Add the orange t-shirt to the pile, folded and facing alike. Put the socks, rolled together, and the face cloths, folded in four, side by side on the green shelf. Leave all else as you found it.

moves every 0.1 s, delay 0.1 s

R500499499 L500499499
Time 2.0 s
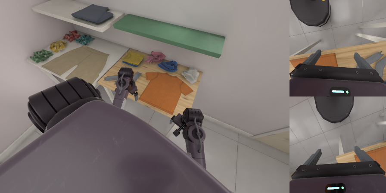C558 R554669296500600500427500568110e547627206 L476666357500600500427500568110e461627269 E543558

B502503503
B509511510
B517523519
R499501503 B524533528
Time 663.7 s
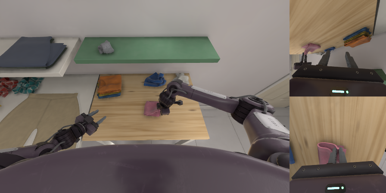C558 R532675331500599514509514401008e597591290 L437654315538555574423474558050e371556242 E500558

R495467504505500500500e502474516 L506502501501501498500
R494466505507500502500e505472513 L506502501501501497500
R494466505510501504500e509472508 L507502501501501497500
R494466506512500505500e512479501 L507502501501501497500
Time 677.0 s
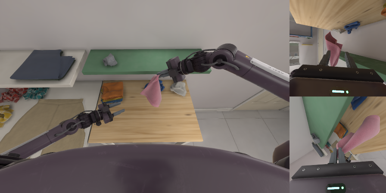C558 R521612355428564526546572448004e620564279 L467654328582528551448496585047e381590236 E500558

R500499501500488500500e491494514 L510496503501505497500
R500499501500488500500 L510496503501505497500
R501499501500489500500 L510495503500505497500
R501499501500489499500 L509496503500504498500
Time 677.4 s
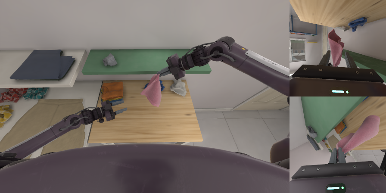C558 R520612356424564512554572457004e617562285 L472653330587523544455498589047e383593240 E500558

R500499501500490499500 L508497502500504498500
R500499501501490500500 L508497502500504498500
R500499500501491500500 L507497502500504498500
R500499500500492500500 L507497501501504498500
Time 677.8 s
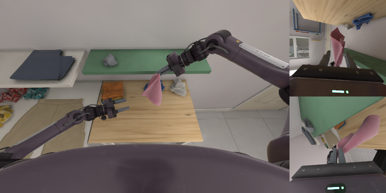C558 R521612357423564500561572466004e612560290 L475651331590520538461500592047e385596244 E500558

R500500500500493500500 L506498501501503498500
R501499500500494500500 L505498501500502498500
hold
hold
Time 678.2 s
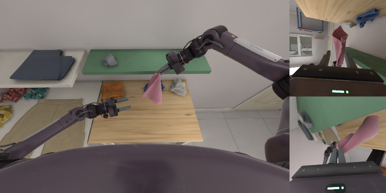C558 R521612357424564491564572473004e608558294 L478651332592517534465500594047e386598246 E500558

R500499498
hold
hold
hold
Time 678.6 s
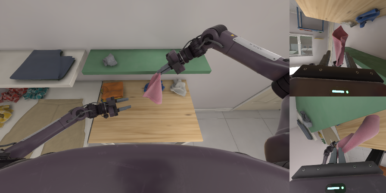C558 R521612357424564491564572473004e608558295 L478651332592517534465500594047e386598247 E500558

hold
L500499499
hold
hold
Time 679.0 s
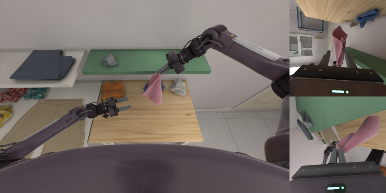C558 R521612357424564491564572473004e608558295 L478651332592517534465500594047e386598246 E500558

hold
hold
hold
hold
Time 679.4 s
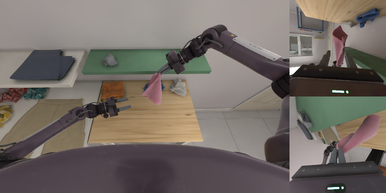C558 R521612357424564491564572473004e608558295 L478651332592517534465500594047e386598247 E500558

hold
hold
hold
hold
